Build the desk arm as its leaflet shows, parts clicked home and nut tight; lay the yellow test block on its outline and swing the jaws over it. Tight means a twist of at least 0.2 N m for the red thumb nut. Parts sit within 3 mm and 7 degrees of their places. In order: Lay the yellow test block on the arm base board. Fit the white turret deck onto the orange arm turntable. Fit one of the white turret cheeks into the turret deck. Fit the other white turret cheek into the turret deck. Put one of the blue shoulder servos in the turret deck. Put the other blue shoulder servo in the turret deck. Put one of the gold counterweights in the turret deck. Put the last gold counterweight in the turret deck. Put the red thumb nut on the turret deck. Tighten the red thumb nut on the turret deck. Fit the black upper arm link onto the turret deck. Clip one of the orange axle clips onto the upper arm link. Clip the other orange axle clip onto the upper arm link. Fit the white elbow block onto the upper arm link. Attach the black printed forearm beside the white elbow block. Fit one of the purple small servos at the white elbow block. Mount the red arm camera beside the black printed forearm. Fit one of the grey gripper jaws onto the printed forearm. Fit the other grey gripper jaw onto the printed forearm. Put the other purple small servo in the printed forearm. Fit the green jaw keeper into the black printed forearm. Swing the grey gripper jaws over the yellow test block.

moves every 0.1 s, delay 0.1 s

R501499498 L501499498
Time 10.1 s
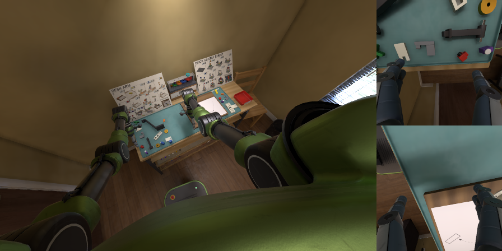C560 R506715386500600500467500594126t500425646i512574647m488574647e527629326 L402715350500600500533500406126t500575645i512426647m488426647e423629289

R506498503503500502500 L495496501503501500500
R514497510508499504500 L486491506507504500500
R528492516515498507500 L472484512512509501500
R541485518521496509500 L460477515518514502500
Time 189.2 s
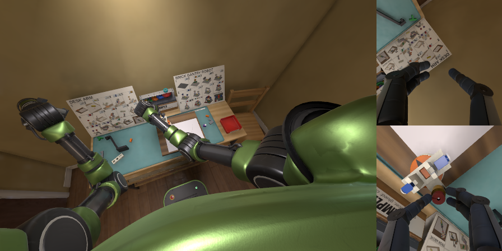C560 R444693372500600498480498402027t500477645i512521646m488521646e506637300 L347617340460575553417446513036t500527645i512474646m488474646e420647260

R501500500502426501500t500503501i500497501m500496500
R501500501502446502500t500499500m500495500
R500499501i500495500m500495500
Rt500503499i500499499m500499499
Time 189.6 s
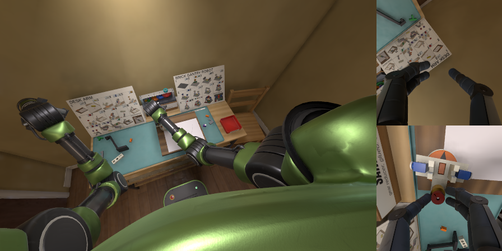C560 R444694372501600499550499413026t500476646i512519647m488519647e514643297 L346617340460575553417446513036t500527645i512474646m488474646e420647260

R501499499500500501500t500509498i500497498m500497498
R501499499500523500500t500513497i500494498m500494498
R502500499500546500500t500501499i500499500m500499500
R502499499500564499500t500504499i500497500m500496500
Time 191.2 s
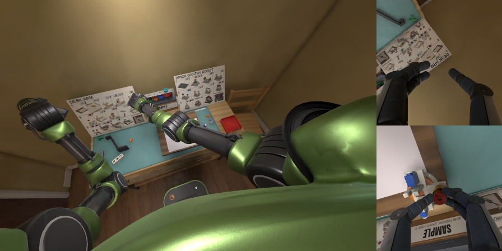C560 R445694372500600500400500491016t500482644i512514646m488516646e491614315 L347617340460575553417446513036t500527645i512474646m488474646e421647260

hold
R504499499500501500500t500506498i500494498m500491497
R503499500500497500500t500502499i500498499m500496499
R503498500499479501500t500499500i500501500m500501500
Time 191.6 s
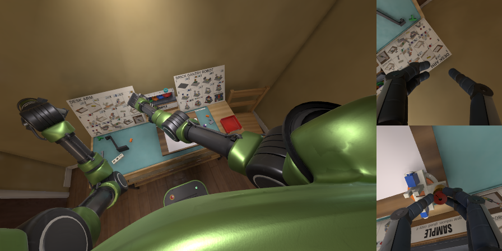C560 R445694372500600500400500491017t500482644i512515646m488517647e490614315 L347617340460575553417446513036t500527645i512474646m488474646e421647260

R503497501499457501500t500498500i500502500m500502500
R503498500499438501500t500497500i500502500m500503500
R502498499500427500500t500496500i500502500m500503500
R502498499501423500500t500498500
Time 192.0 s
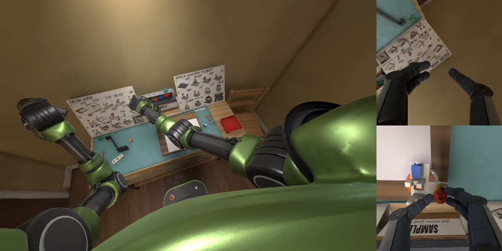C560 R444694372499600498418498442024t500479644i512518646m488520647e497626308 L347617340460575553417446513036t500527645i512474646m488474646e421647260

R502498499502422500500
R502498500502422500500t500499501i500503500m500502500
R502499500502421501500i500504500
R502499501502421501500t500498501
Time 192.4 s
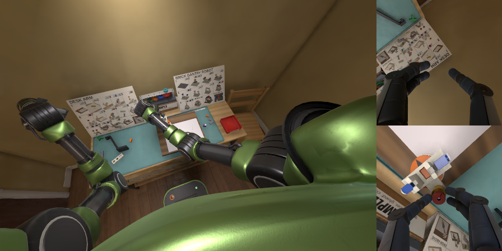C560 R444694372501600498488498401028t500477645i512521646m488522647e508639299 L347617340460575553417446513036t500527645i512474646m488474646e421647260

R501500501502424502500t500503500i500497500m500496499
R501500501502443502500t500505500m500494500
Rt500501500i500495500
Rt500501499i500500499m500500499
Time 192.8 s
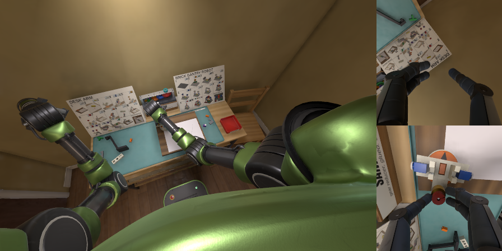C560 R444694372501600499552499415023t500479646i512519646m488518647e515643297 L346617340460575553417446513036t500527645i512474646m488474646e420647260

R500499499500499501500t500505498i500498499m500498499
R501499499500521500500t500510497i500495498m500495498
R502499499500544500500t500512496i500493498m500493498
R502499499500562500500i500494498
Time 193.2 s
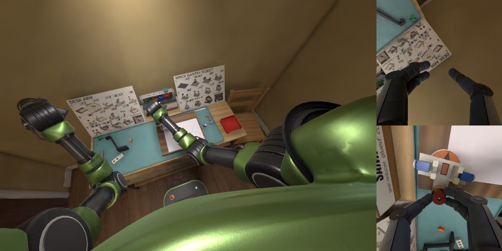C560 R444694372501600499541499409018t500481645i512515645m488517646e514643297 L347617340460575553417446513036t500527645i512474646m488474646e420647260

R502499499501572500500t500512496i500494499m500492498
R502498500501577499500m500492497
R502498500502578499500
R502498500502579499500i500494498m500491497
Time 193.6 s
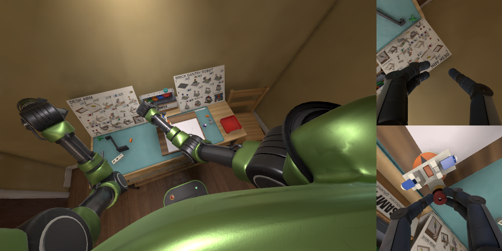C560 R444694372499600498466498406017t500482644i512515646m488517646e505636301 L347617340460575553417446513036t500527645i512474646m488474646e420647260

R502499500502578498500t500510497
R503498501501577498500
R503498501500575498500t500509497i500495498m500492498
R504498500500558498500t500504498i500498499m500497499
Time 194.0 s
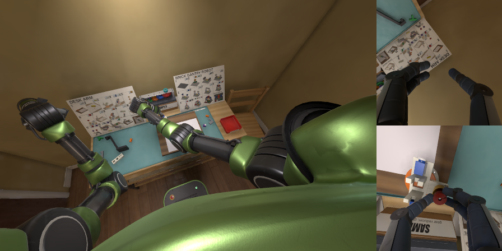C560 R444694372499600499412498452017t500482645i512515645m488516646e497627308 L347617340460575553417446513036t500527645i512474646m488474646e420647260

Rt500500499i500501500m500501500
R504498498500501499500t500498500i500502500m500502500
R504497499500470499500t500497500i500503500m500503500
R503497498500445500500t500497500i500503500
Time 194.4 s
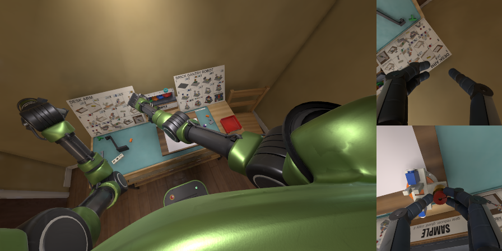C560 R445694372500600499402500478021t500480644i512517645m488519646e492617313 L347617340460575552417446513036t500527645i512474646m488474646e421647260

R503497499500432500500t500498500m500502500
R502497499501425500500
R503498500501423500500t500499501i500503501m500502500
R503498500501422500500t500498501i500503501
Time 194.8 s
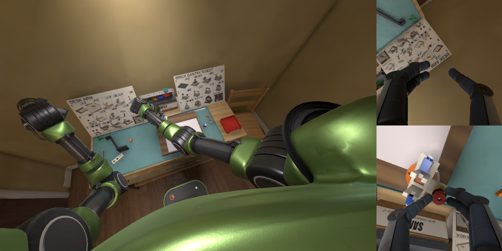C560 R444694372499600498444498417026t500478645i512520646m488521646e501633304 L347617340460575553417446513036t500527645i512474646m488474646e420647260

R502499500501422500500i500503501
R502499500502421501500
R501500500502422501500i500500501
R501500500502436502500i500495500m500496500
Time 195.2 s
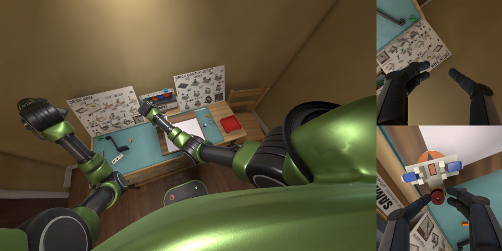C560 R444694372501600498514497401030t500476645i512522647m488522646e510640299 L347617340460575553417446513036t500527645i512474646m488474646e420647260

hold
hold
R501499500501494501500i500499500m500501500
R501499500500513500500t500505499i500497499m500498500
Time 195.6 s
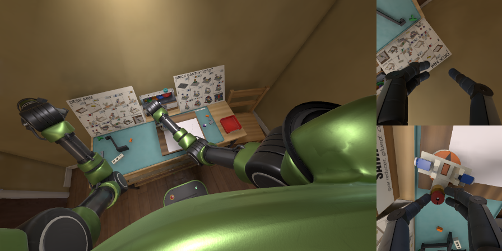C560 R444694372500600500555499417026t500476645i512518647m488519646e515643297 L346617340460575553417446513036t500527645i512474646m488474646e420647260

R502499499500537500500t500509497i500494498m500495498
R502499499500558500500t500513496i500491497m500491497
R503500499500570500500t500512496
R503499500501576499500i500494498m500493498
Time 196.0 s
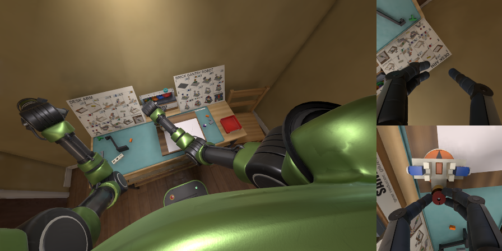C560 R444694372500600498512498401017t500480644i512513645m488516645e511641298 L347617340460575553417446513036t500527645i512474646m488474646e420647260

R503499500502577499500t500510497i500494498
R503499500502578498500
R503499500502578498500m500492498
R503499500501577498500
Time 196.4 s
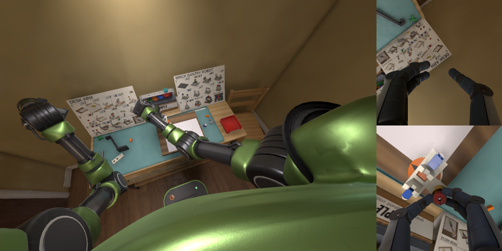C560 R445694372499600499435498424016t500482644i512513645m488516645e500631305 L347617340460575553417446513036t500527645i512474646m488474646e421647260

R503499500501576499500
R504498500500563499500
R504498500500542498500
hold
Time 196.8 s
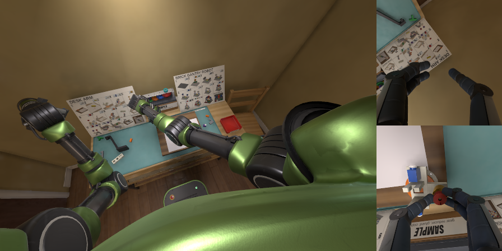C560 R445694372500600500401500484016t500482644i512514645m488517646e491615315 L347617340460575553417446513036t500527645i512474646m488474646e421647260

Ri500492498m500491497
hold
hold
hold
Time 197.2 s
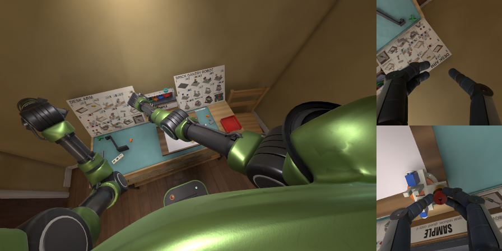C560 R445694372501600500400501491016t500483644i512514646m488517646e489611317 L347617340460575553417446513036t500527645i512474646m488474646e421647260

R504499500500500501500t500503499i500495498m500495498
R503499501500497501500t500499500i500499500m500499500
R503499501500481501500t500498500i500501500m500501500
R503498501500462501500t500497500i500502500m500502500
